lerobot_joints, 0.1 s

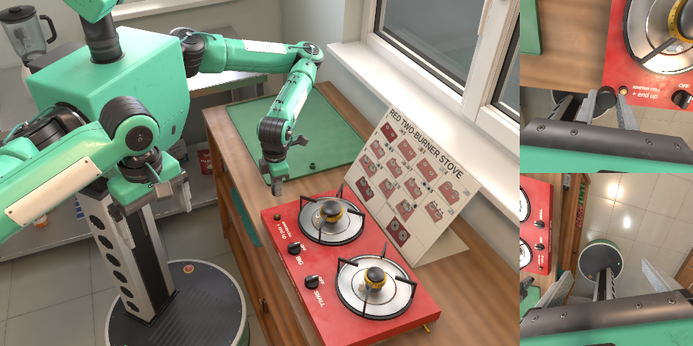R joints 117 65 -88 123 -65 106 -101, 421 -301 482, -1 0 -100, -30 -95 0, 110. L joints 65 51 -87 132 67 -88 126, 394 185 152, 0 1 -100, 71 -71 0, 31. Torso joints 756. Base. Camera 876 -677 1055, -40 65 -65, 87 49 -6
{"right_j1.pos": 117.4, "right_j2.pos": 65.1, "right_j3.pos": -87.6, "right_j4.pos": 123.1, "right_j5.pos": -64.5, "right_j6.pos": 105.8, "right_j7.pos": -100.6, "right_grip.pos": 100, "left_j1.pos": 64.8, "left_j2.pos": 50.5, "left_j3.pos": -87.3, "left_j4.pos": 131.6, "left_j5.pos": 66.5, "left_j6.pos": -88.3, "left_j7.pos": 126.2, "left_grip.pos": 28, "t1.pos": 755.6, "forward.pos": 0.0, "left.pos": 0.0, "turn_left.pos": 0.0}

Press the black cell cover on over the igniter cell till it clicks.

{"right_j1.pos": 117.5, "right_j2.pos": 65.0, "right_j3.pos": -87.6, "right_j4.pos": 123.1, "right_j5.pos": -64.4, "right_j6.pos": 105.9, "right_j7.pos": -100.5, "right_grip.pos": 100, "left_j1.pos": 65.1, "left_j2.pos": 44.1, "left_j3.pos": -87.9, "left_j4.pos": 127.5, "left_j5.pos": 66.0, "left_j6.pos": -88.7, "left_j7.pos": 128.4, "left_grip.pos": 19, "t1.pos": 754.8, "forward.pos": 0.0, "left.pos": 0.0, "turn_left.pos": 0.0}
